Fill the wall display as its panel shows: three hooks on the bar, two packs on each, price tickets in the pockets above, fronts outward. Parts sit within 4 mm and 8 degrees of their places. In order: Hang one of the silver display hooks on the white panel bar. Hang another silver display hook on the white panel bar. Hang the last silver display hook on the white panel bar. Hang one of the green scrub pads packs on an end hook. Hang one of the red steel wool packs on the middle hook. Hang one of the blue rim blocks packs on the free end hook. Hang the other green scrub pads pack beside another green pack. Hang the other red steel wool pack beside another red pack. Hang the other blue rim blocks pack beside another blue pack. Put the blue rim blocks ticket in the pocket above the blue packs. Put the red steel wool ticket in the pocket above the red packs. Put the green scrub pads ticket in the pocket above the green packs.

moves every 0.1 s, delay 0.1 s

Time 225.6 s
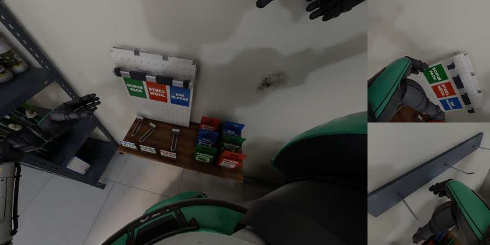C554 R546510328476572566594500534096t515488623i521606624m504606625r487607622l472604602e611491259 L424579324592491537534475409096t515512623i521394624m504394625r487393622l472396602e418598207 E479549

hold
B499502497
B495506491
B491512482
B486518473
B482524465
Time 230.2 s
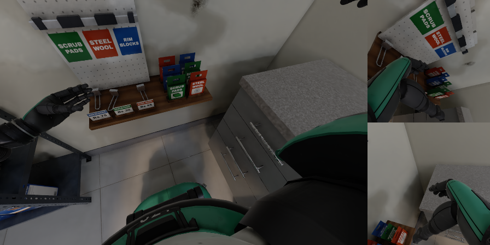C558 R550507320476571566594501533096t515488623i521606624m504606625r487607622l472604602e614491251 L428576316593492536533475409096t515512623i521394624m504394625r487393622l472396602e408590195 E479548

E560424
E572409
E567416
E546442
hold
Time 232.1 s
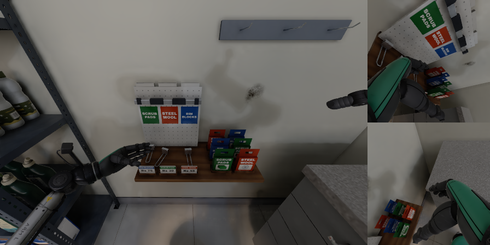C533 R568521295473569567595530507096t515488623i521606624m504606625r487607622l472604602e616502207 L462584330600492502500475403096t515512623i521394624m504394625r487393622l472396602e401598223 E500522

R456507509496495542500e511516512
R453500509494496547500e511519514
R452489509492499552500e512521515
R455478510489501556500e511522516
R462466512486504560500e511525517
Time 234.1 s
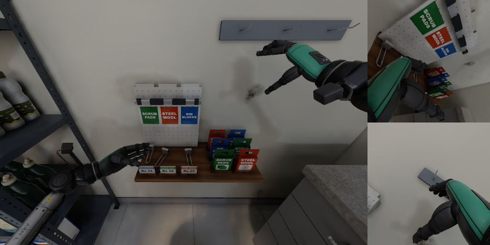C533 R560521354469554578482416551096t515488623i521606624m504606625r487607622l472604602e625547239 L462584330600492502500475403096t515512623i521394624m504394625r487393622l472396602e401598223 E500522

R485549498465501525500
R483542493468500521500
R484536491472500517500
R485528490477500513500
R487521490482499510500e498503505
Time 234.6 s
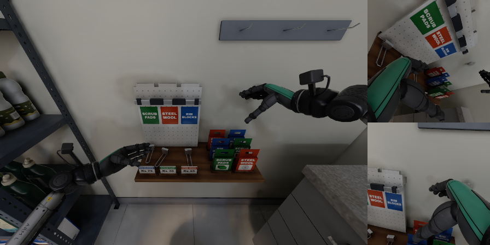C533 R550549351438570534513467593096t515488623i521606624m504606625r487607622l472604602e622555245 L462584330600492502500475403096t515512623i521394624m504394625r487393622l472396602e402598223 E500522

R490515492486499507500e499500504
R494509495491499504500
hold
R500501499499500500500
hold
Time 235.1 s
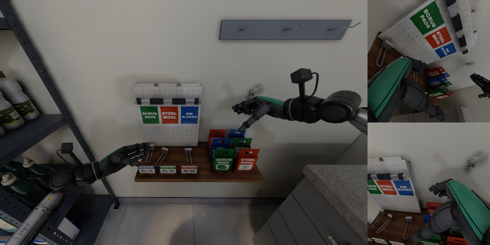C533 R546554347431569520514485598096t515488623i521606624m504606625r487607622l472604602e622555246 L462584330600492502500475403096t515512623i521394624m504394625r487393622l472396602e401598223 E500522

hold
hold
Re497507502
R499499500e493518504
Re489527506
Re486531508
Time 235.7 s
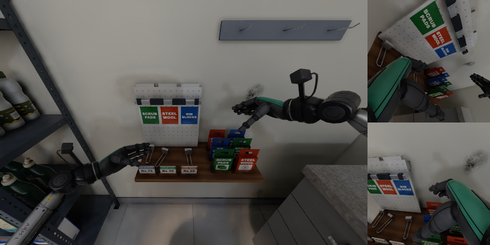C533 R546555347431569520514485598096t515488623i521606624m504606625r487607622l472604602e620558247 L462584330600492502500475403096t515512623i521394624m504394625r487393622l472396602e402598223 E500522

R501500500e483532509
Re480532509
Re476532510
Re474530511
Re482519508
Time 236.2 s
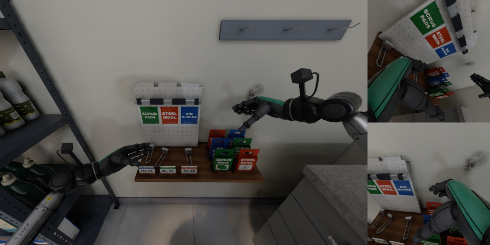C533 R546554347431569520514485598096t515488623i521606624m504606625r487607622l472604602e610575252 L462584330600492502500475403096t515512623i521394624m504394625r487393622l472396602e401598223 E500522

hold
hold
hold
hold
Ri501500500r500492501l500498501
Ri502500500m501500500r500462496l502480507
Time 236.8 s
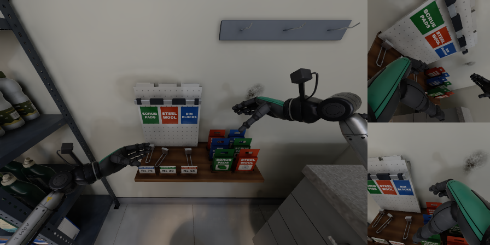C533 R546555347431569520514486598096t515488623i521606624m504606625r487607622l472604602e606580254 L462584330600492502500475403096t515512623i521394624m504394625r487393622l472396602e402598223 E500522

Ri502500500m502500500r502437471l505449498
Rr502448450l507439471
Rr502476452l505460452
Rr501496474l502487463
Rl500501486
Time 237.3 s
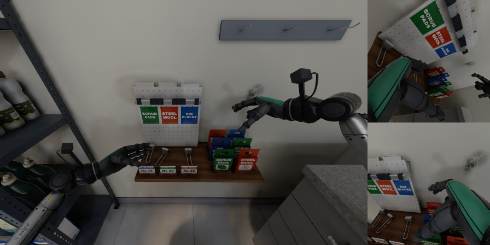C533 R546554347431569520514486598096t515488623i523606624m506606625r490540571l479538569e606580254 L462584330600492502500475403096t515512623i521394624m504394625r487393622l472396602e402598223 E500522

Rl501500498
Rr500500499l501500498
L501498500499500498500
L502495502497499495500
Rl500500499 L504492504495498493500e499499502
L506489505494498490500e498498504
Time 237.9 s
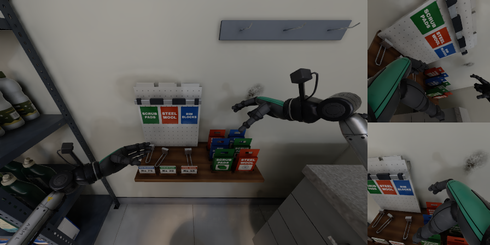C533 R546554347431569520514486598096t515488623i523606624m506606625r490540566l479538561e606580254 L463583331599488503500473404096t515512623i521394624m504394625r487393622l472396602e402598223 E500522

Rl500501499 L507486506492498487500e499499505
L507484508489497484500e500500506
L508482509487497481500e499500506
L509481510485498477500e499499507
L508480511483498475500
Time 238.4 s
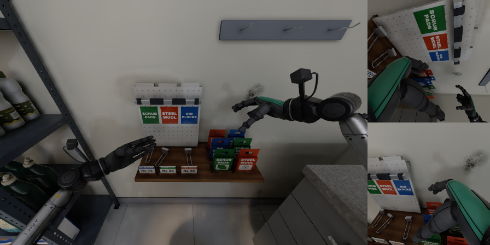C533 R546554347431569520514486598096t515488623i523606624m506606625r490540566l479539560e606580254 L466574335593464511494457410096t515512623i521394624m504394625r487393622l472396602e401598226 E500522

L507480511480498473500
L507481511478499470500
L507483511477500467500e499498509
L506486512476500465500
L505491511474501464500
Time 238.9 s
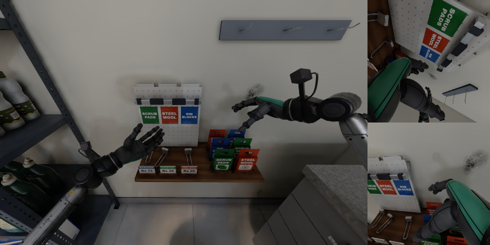C533 R546555347431569520514486598096t515488623i523606624m506606625r490540566l479539560e606580254 L469562343558427537462436433096t515512623i521394624m504394625r487393622l472396602e401597232 E500522

L505494510473502462500
L504498510472503460500
L504502509471503458500e500498511
L505505507471503457500e499497511
L505508506471503456500e499496512
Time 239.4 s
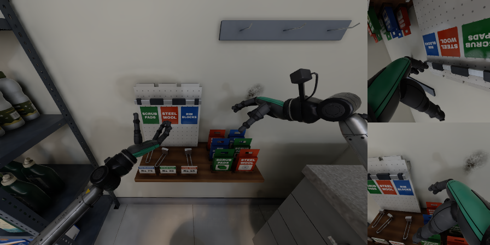C533 R546555347431569520514486598096t515488623i523606624m506606625r490540566l479539560e606580254 L470560349510430571421452463096t515512623i521394624m504394625r487393622l472396602e401596236 E500522

L505512504471503456500e499496511
L506514501472502456500e499496511
L507516499472501455500e499496511
L507518498472500455500e500496510
L507519497473499455500e501497509
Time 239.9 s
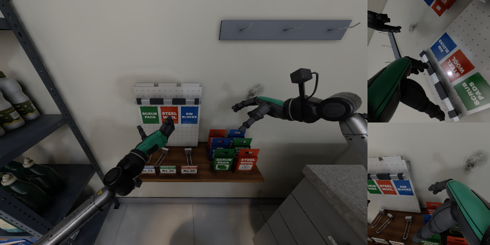C533 R546554347431569520514486598096t515488623i523606624m506606625r490540566l479539560e606580254 L471569352475485596404514477096t515512623i521394624m504394625r487393622l472396602e401594242 E500522

L507519496473497455500e503498509
L507518496473496455500e504500509
L508516495473495455500e504500508
L509515494474494457500e505500507
L510512493475494460500e505500506
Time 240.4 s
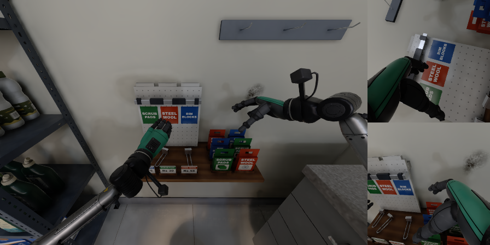C533 R546555347431569520514486598096t515488623i523606624m506606625r490540566l479539560e606580254 L476582349486552584443565451096t515512623i521394624m504394625r487393622l472396602e402593247 E500522

L511511492476493463500e505501506
L511509491478493467500e505501506
L511507491480493471500e504501505
L510506491482493475500e503500505
L508504491484494479500e503500504
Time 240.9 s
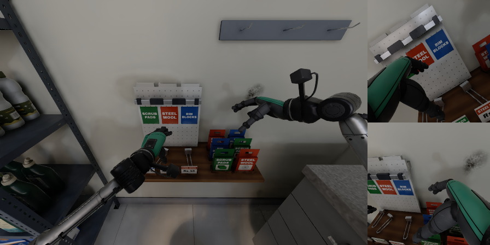C533 R546555347431569520514486598096t515488623i523606624m506606625r490540566l479539560e606580254 L484589344527580553499555417096t515512623i521394624m504394625r487393622l472396602e405594250 E500522

L507503492487495483500e502500503
L506502494489496487500e502500503
L505501495492497490500e502500503
L503501497494498493500e501500502
L501501498497499497500
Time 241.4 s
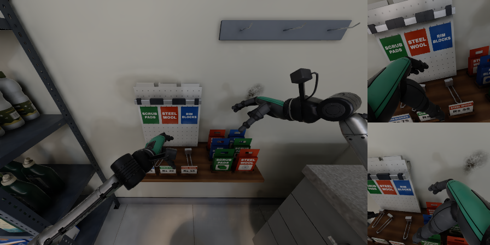C533 R546554347431569520514486598096t515488623i523606624m506606625r490540566l479539560e606580254 L488590340544580539517536408096t515512623i521394624m504394625r487393622l472396602e406594251 E500522

hold
hold
hold
hold
Li501500500m501500500r500516501l500505502
Li502500500r500544493l502529507
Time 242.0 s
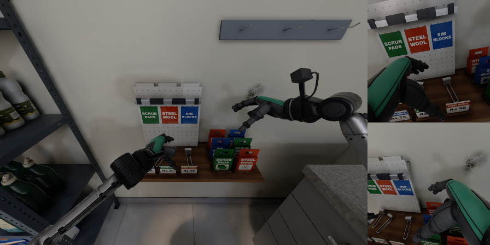C533 R546554347431569520514486598096t515488623i523606624m506606625r490540566l479539560e606580254 L488591339546580538519533407096t515512623i521394624m504394625r487394622l472396602e406594251 E500522

Li502500500m502500500r502562465l506557491
Lr503546448l507557463
Lr502518458l504531455
Lr501503482l501507469
Lr500500497l500500490
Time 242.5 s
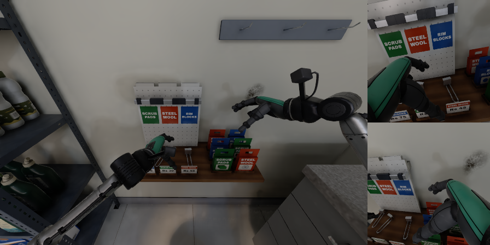C533 R546554347431569520514486598096t515488623i523606624m506606625r490540566l479539560e606580254 L488591339546580538519533407096t515512623i523394624m506394625r490459571l478462567e406594251 E500522

Rt500502500i500495501m500498500 L501500500t500499500i500505501m500502500r500500496l501500495
Rt500507501i500490501m500493500 L506503508500499501500t500493501i500510501m500507500
Rt500512501i501486501m500488500 L512507519501497503500t500489501i501514501m500512500
Rt500514501i501488500m500488500 L518512529501496505500t500485501i501512500m500512500
Rt500510500i500489500m500488500 L523515535501495506500t500488500i500511500m500512500
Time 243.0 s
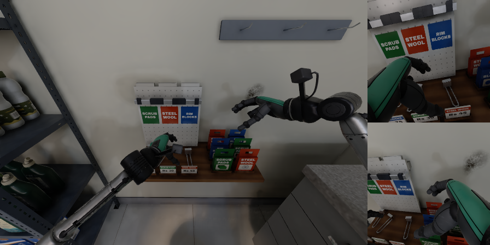C533 R546554347431569520514486598082t515497624i524593626m506597625r490540566l479539560e606580254 L491593345543581539521534408083t515503624i524408626m506403625r490460567l479461559e410595254 E500522

Rt500508500i500489500m500488500 L525516538501495507500t500488500i500511500m500512500e536498526
Rt500509500i500488500m500488500 L524516538502495507500t500487500i500512500m500512500e535494526
Rt500512500i500489500m500488500 L521519535502495506500t500487500i500511500m500512500
R500500500t500511500i500488500m500488500 L517524531502496505500t500489500i500512500m500512500
Rt500510500i500488500m500488500 L510525523t500491500i500506500m500512500
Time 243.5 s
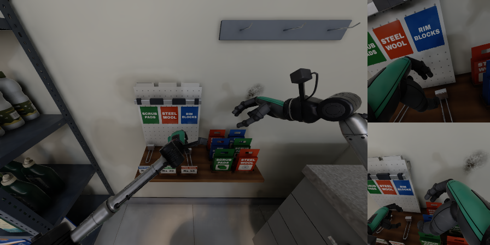C533 R546555347431569520514486598047t515514624i524575626m506578625r490540566l479539560e606580254 L503603365529585544524538411044t515483624i524426626m506422625r490460567l479461559e429594267 E500522

Rt500510500i500494500m501489500 L504524514501499501500t500492500i500505500m500505500
Rt500510500i500496500m501495500 L500516507t500497500m500504500
Rt500500499i500497500 Li500501500m500501500
Rt501508498i499493498m499495498r500501498l500500499 Lt500497499i500503499m500504499r500500499
Rt500503500i500499500m500498500r500501500l500499500 Lt500499500i500501500m500501500
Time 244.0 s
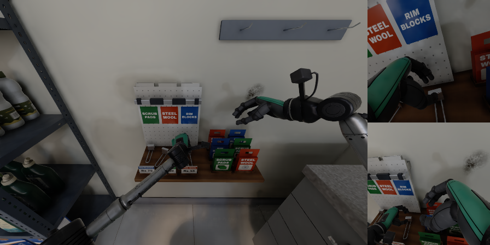C533 R546554347431569520514486598025t515525624i524564626m507566625r490540566l479539560e606580254 L505612370527585545524539411029t515475624i524432626m506432625r490460566l479461559e435594269 E500522

Rt500505499i500498499m500498499r500500499l500500499 Lt500498500i500502500m500501500
Rt499497501i500503501m500501501r500500501l500500501 L499500500t500500501i500499500m500499500
Rt500499500i500501500 L500508501
Rt500506499i500498499m500497499r500500499l501500499 L500519503500501500500
Rt500499500i500501500m501500500r500499500l501500500 L501524504
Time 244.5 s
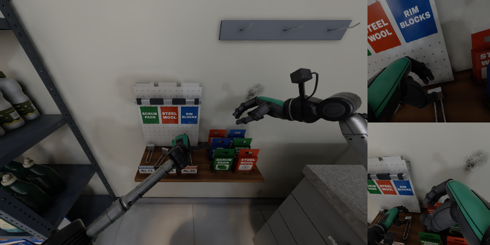C533 R546554347431569520514486598021t515528624i523563625m506564625r490540566l478539560e606580254 L505614371527585545524539411026t515474625i524433625m506432625r490460566l479461559e435594269 E500522

Rt500503500i500499500m500498500r500500499l500500499 L500521504t500500499
Rt500498501i500503501m500502501r500500501l500500501 L500513503e501499501
L500505501
hold
hold
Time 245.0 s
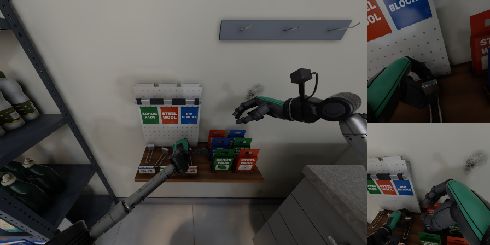C533 R546555347431569520514486598020t515529624i524564625m507564625r490540566l479539560e606580254 L505622372528585545524539411026t515474624i524433625m506432625r490460566l479461559e436595268 E500522

Li500501500m500501500
Lt500496500i500504500m500504500
Li500504500
Li500504500m500504500
Lt500497500i500504500m500504500
Lt500497500i500504500m500504500
Lt500497500i500505500m500504500
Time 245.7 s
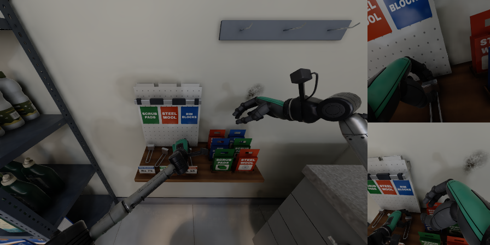C533 R546555347431569520514486598020t515529624i524564625m507564625r490540566l479539560e606580254 L505622372528585545524539411017t515470624i524438625m506438625r490460566l479461559e436595268 E500522

Lt500497500i500505500m500505500
Lt500501500i499500500m500502500
Lt500496499i499502499m500501499
Lt501490497i499504498m500503498r500500497l500499498
Lt501486496i499507498m500505497l501500497
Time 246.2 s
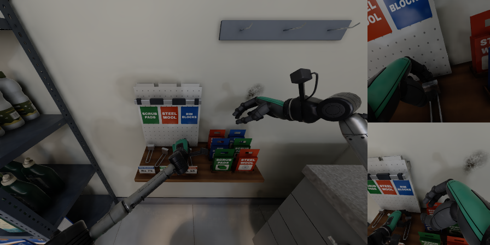C533 R546555347431569520514486598020t515529624i524564625m507564625r490540566l479539560e606580254 L505622372528585545524539411012t515468624i523441625m506441625r490460566l479461559e436595268 E500522

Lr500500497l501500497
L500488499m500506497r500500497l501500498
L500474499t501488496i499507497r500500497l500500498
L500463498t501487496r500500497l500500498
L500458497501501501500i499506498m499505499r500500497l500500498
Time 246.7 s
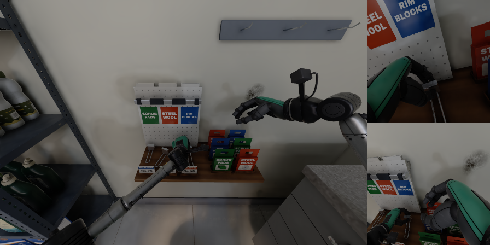C533 R546555347431569520514486598020t515529624i524564625m507564625r490540566l479539560e606580254 L505615372528585545524539411008t515466624i523443625m507442624r490460561l479461555e436594269 E500522

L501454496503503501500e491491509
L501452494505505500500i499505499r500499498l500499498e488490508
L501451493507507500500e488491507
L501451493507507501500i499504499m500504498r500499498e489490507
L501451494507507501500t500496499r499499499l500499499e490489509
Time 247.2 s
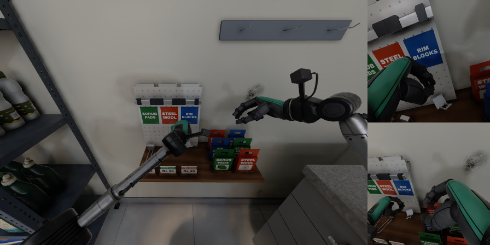C533 R546555347431569520514486598020t515529624i524564625m507564625r490540566l479539560e606580254 L505587369531581550515548414000t516456621i523446624m506447623r490459557l479460552e430589274 E500522

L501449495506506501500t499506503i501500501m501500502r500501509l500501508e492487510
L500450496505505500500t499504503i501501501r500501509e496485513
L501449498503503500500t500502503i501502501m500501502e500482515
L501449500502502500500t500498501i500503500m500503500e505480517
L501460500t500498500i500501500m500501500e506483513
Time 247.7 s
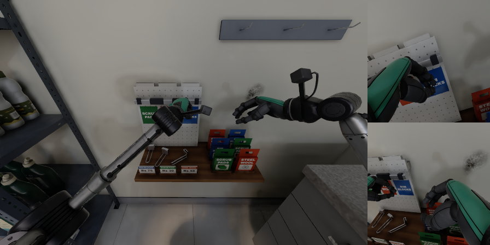C533 R546554347431569520514486598020t515529624i524564625m507564625r490540566l479539560e606580254 L506562367534577554508555417000t515460625i524448626m506448625r490460566l478461560e428582279 E500522

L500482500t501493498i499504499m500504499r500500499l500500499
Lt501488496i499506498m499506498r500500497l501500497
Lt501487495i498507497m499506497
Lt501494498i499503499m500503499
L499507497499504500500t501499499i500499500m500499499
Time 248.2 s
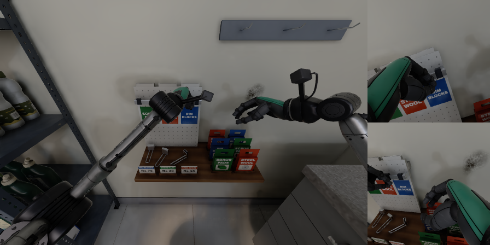C533 R546555347431569520514486598020t515529624i524564625m507564625r490540566l479539560e606580254 L506555368534577554508555417000t515457624i523450625m506450625r490460563l479461557e429578282 E500522

L497516493499509499500t500507500i501490501m501491500r500500501l500500501
L495524490498514498500t500514500i501486500m500489500r500500502l500500502
L495529488498517498500t500515501i500487501m500485501
L495531488498518499500i499491500r500500502
L495531489497518499500l500500501
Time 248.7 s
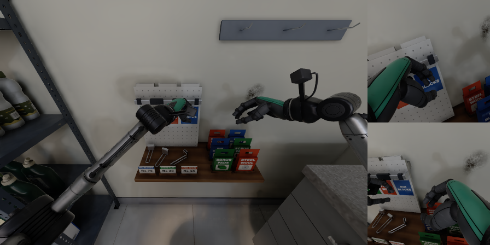C533 R546555347431569520514486598020t515529624i524564625m507564625r490540566l479539560e606580254 L505566363546577543490553416020t515471624i524436626m506436625r490460565l479461559e421582277 E500522

L496531492497518498500e473495489
L496531496497517498500
L496530500497517498500
L496529504498516498500
L496529507498515498500
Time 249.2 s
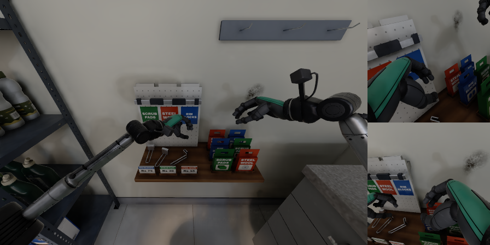C533 R546555347431569520514486598020t515529624i524564625m507564625r490540566l479539560e606580254 L503583359559578523465550420026t515474625i523433626m506432626r490460566l479461560e408580271 E500522

L496529508497515498500
L496528508498515498500
L497529507498516499500
L498531508498515499500
L499533509499513498500
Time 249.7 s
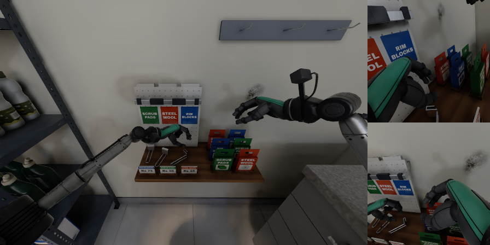C533 R546555347431569520514486598020t515529624i524564625m507564625r490540566l479539560e606580254 L502599363564577502445547431026t515474625i523433626m506432626r490460566l479461560e412579274 E500522

L499532510499509499500
L499528510500504500500
L499517507
L499506502
hold
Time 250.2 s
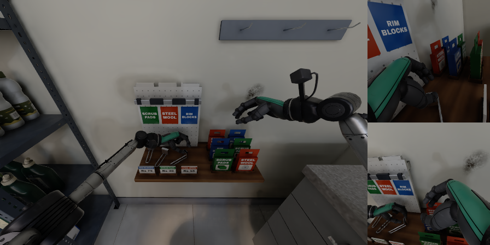C533 R546555347431569520514486598020t515529624i524564625m507564625r490540566l479539560e606580254 L501613367565576494439548437026t515474625i523433626m506432626r490460566l479461560e425581279 E500522

hold
L499511502
L498521503501500501500
L499523503
L500518503
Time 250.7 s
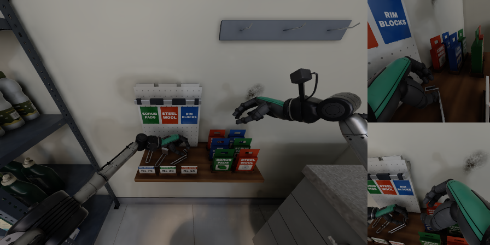C533 R546555347431569520514486598020t515529624i524564625m507564625r490540566l479539560e606580254 L501618368564576494438548437026t515474625i523433626m506432626r490460566l479461560e427582279 E500522

L500510501
L500503500
hold
hold
L501499499t500496500i500504500m500503500
L501500498t500494500i500506500m500506500
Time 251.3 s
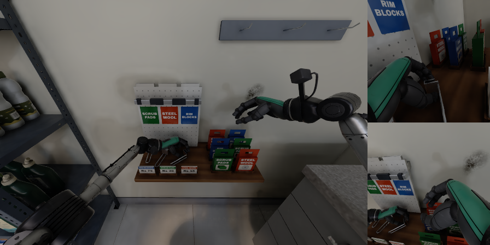C533 R546555347431569520514486598020t515529624i524564625m507564625r490540566l479539560e606580254 L501622368564576495438548437026t515474625i523433626m506432626r490460566l479461560e431582280 E500522

Lt500494500i500506500
Lt500495500i500506500m500506500
Lt500495500i500506500m500506500
L500498500501499501500t500499500i500502500m500506500
L500490499502498504500t500494498i500504498m500503498
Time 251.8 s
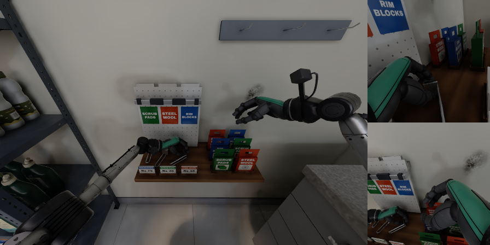C533 R546555347431569520514486598020t515529624i524564625m507564625r490540566l479539560e606580254 L501622368564576495438548437012t515467625i524440626m506440626r490460566l479461560e430582279 E500522

L501483499503497507500t501485495i499507497m500505497r500499498l500500498
L501484499504495509500t502477491i498510496m499507495r500500497e478493498
L502490499505494511500t502478492m499509496l501500497e479491499
L502495499505494512500t502479492i498510497r500500497e482491500
L502497499506494512500m500509496r500500497l501499497e486490502
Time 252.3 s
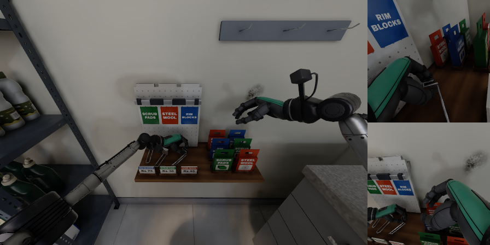C533 R546555347431569520514486598020t515529624i524564625m507564625r490540566l479539560e606580254 L501617368553585504437543436008t515465624i523442625m506442625r490460563l479461557e421581278 E500522

L502497500506494512500r500500497
L502497500506494512500i499510496r500500497l500500498
L502498499505494512500r500500497l500500498
L502498499505494512500
L502498499506494513500t503478492r499499498l500499498
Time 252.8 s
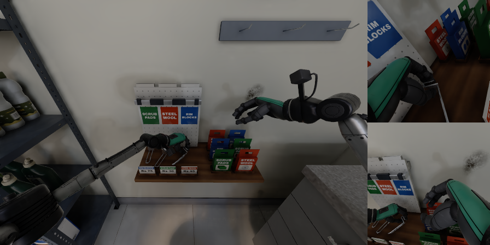C533 R546555347431569520514486598020t515529624i524564625m507564625r490540566l479539560e606580254 L501617368532593518435535433007t515465624i524443625m506442625r491460559l479460554e416575279 E500522

L502499499506494513500
L503499500506493513500
L503499500505493513500r500499499l500499499
L502499500506494513500
L502500500506494513500
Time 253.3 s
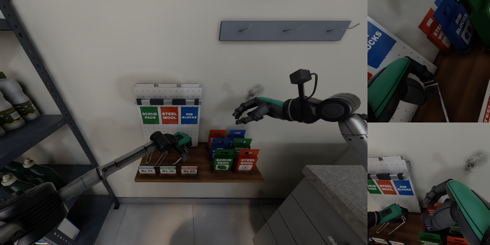C533 R546555347431569520514486598020t515529624i524564625m507564625r490540566l479539560e606580254 L502616369504595531436526428007t515465624i524443625m506442625r490459557l478459551e420576281 E500522

L503502500506493514500r500498499
L504502500507492515500
L503502500507492515500
L503503500507493515500
L503503500507493516500
